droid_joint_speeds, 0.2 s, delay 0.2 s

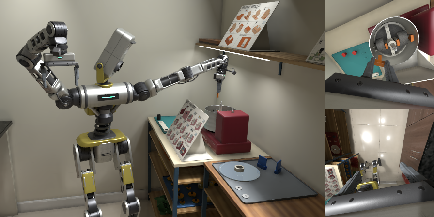R joints -22 147 46 70 -42 112 -156, 402 -279 517, 0 0 -100, 0 -100 0, 110. L joints 149 67 51 17 62 104 -53, 74 777 335, -7 -2 -100, 67 -74 -4, 28. Torso joints 417. Base. Camera 1608 -450 749, -85 45 -27, 46 89 2

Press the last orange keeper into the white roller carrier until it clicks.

[0.00, 0.00, 0.00, 0.00, 0.00, 0.00, -0.01, 0.00, -0.14, -0.07, 0.08, 0.21, -0.07, -0.12, -1.26, 0.77, 0.000, 0.000, 0.000, 0.00]
